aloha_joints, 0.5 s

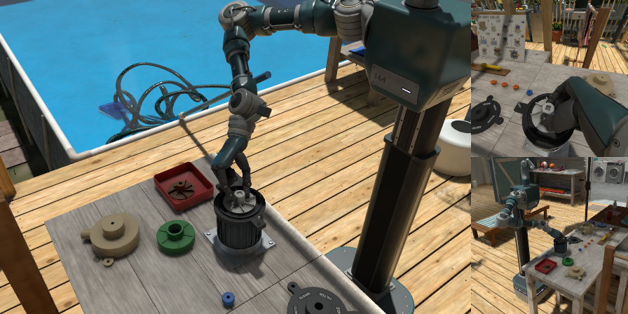R joints 65 63 -94 122 25 -32 103, 484 -72 166, 3 61 -79, 100 -2 2, 9, tips 15 30 124, 15 63 125, 7 45 63, -10 43 56, -22 42 51. Torso joints 782. Base. Camera 907 528 856, -44 -65 -62, -82 57 0
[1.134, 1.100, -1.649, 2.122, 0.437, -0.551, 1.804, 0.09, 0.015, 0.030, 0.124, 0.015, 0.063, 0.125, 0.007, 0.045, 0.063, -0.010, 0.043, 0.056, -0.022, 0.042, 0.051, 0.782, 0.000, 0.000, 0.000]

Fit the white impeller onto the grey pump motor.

[1.127, 1.099, -1.645, 2.120, 0.428, -0.553, 1.806, 0.13, 0.016, 0.028, 0.124, 0.015, 0.066, 0.125, 0.007, 0.045, 0.063, -0.010, 0.044, 0.055, -0.021, 0.041, 0.052, 0.782, 0.000, 0.000, 0.000]
